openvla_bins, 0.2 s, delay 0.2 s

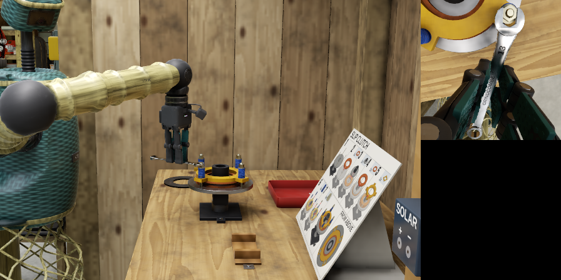R -95 46 1537, -1 98 19, -47 16 -87, 13. Base. Camera 512, 1 -98 -19

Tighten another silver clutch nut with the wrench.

128 128 128 128 128 128 0 128 128 128
